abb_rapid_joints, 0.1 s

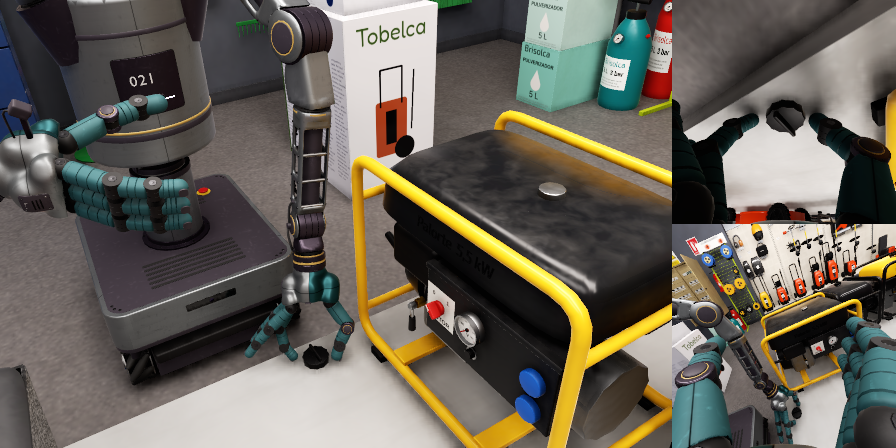R joints 35 65 9 90 56 71 -45, 683 -89 833, 16 99 -7, 92 -17 -35, 202, tips 0 -119 232, 37 116 235, 0 116 235, -37 116 235. L joints 24 112 -13 64 154 16 64, 546 189 129, 26 -16 -95, 53 85 0, 87, tips 0 59 232, 37 -164 207, 0 -57 234, -37 -164 207. Torso joints 30. Camera 1542 -219 1195, -76 38 -53, 48 88 -6
T_ROB_R: MoveAbsJ [35.3,64.9,9.2,90.1,56.1,70.8,-44.7], vmax, fine, tool0;
T_ROB_R: g_MoveTo 201.7;
T_ROB_R: Set_thumb [0.0,-119.0,232.1];
T_ROB_R: Set_index [36.8,116.3,234.7];
T_ROB_R: Set_middle [0.0,116.3,234.7];
T_ROB_R: Set_ring [-36.8,116.3,234.7];
T_ROB_L: MoveAbsJ [24.0,112.5,-12.8,63.5,154.4,16.2,63.9], vmax, fine, tool0;
T_ROB_L: g_MoveTo 87.5;
T_ROB_L: Set_thumb [0.0,58.8,231.7];
T_ROB_L: Set_index [36.8,-164.0,206.5];
T_ROB_L: Set_middle [0.0,-57.0,234.0];
T_ROB_L: Set_ring [-36.8,-163.9,206.6];
Set_torso [30.0];

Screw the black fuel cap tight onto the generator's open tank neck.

T_ROB_L: MoveAbsJ [23.9,112.7,-13.1,63.3,154.7,16.4,63.9], vmax, fine, tool0;
T_ROB_L: g_MoveTo 65.3;
T_ROB_L: Set_thumb [0.0,46.8,231.7];
T_ROB_L: Set_index [36.9,-164.6,207.0];
T_ROB_L: Set_middle [0.0,-46.1,234.0];
T_ROB_L: Set_ring [-36.9,-164.6,207.0];
